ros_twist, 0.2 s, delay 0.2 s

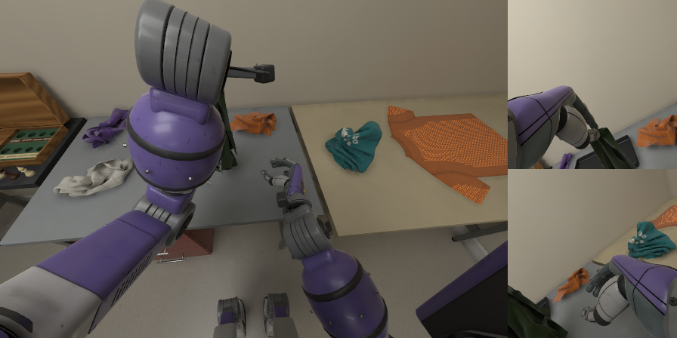R 422 -78 940, 70 56 -45, 64 -76 5, 25, tips 15 27 124, 23 67 125, 7 67 125, -10 40 66. L 507 50 1149, 47 6 -88, -87 -12 -47, 0, tips 15 -41 123, 18 -54 124, 7 -45 63, -10 -43 56. Base. Head -5 55. Camera 142 -7 1342, 57 -5 -82, -9 -100 0

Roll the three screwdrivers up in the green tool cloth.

right_twist: {linear: {x: -0.006, y: 0.013, z: -0.006}, angular: {x: 0.11, y: -0.01, z: -0.07}}
right_gripper: {position: 0.026}
right_thumb: {thumb_x: 0.000, thumb_y: 0.000, thumb_z: 0.000}
right_index: {index_x: 0.000, index_y: 0.000, index_z: 0.000}
right_middle: {middle_x: 0.000, middle_y: 0.000, middle_z: 0.000}
right_ring: {ring_x: 0.000, ring_y: 0.000, ring_z: 0.000}
left_twist: {linear: {x: -0.001, y: 0.002, z: -0.035}, angular: {x: 0.00, y: 0.00, z: 0.00}}
left_gripper: {position: 0.000}
left_thumb: {thumb_x: 0.000, thumb_y: 0.000, thumb_z: 0.000}
left_index: {index_x: 0.000, index_y: 0.000, index_z: 0.000}
left_middle: {middle_x: 0.000, middle_y: 0.000, middle_z: 0.000}
left_ring: {ring_x: 0.000, ring_y: 0.000, ring_z: 0.000}
cmd_vel: {linear: {x: 0.000, y: 0.000}, angular: {z: 0.00}}
head: {pan: 0.00, tilt: 0.00}
